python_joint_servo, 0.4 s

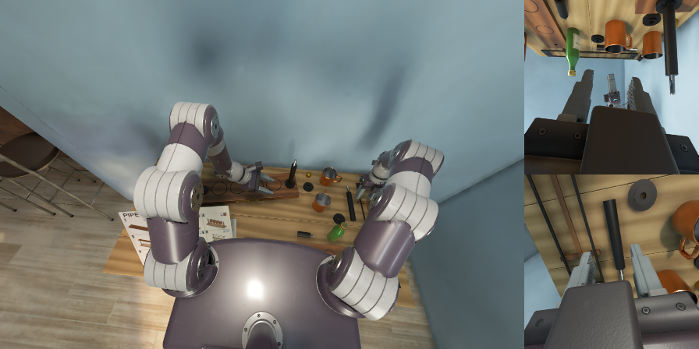R joints 29 62 19 63 -6 43 156, 454 -428 161, -15 0 -99, 0 100 0, 48. L joints -2 36 35 101 92 48 -1, 409 12 254, 9 -75 -66, 99 0 14, 46. Torso joints 876. Base. Camera 13 5 959, 54 5 -84, 9 -100 0
right.servo_j([0.509, 1.084, 0.336, 1.100, -0.112, 0.757, 2.716])
right.gripper.move(0.048)
left.servo_j([-0.028, 0.632, 0.612, 1.763, 1.607, 0.842, -0.015])
left.gripper.move(0.046)
torso.move(0.876)
base.move(0.000, 0.000, 0.000)

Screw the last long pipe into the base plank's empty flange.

right.servo_j([0.508, 1.094, 0.319, 1.110, -0.112, 0.755, 2.717])
left.servo_j([-0.028, 0.629, 0.622, 1.754, 1.605, 0.841, -0.012])
torso.move(0.869)
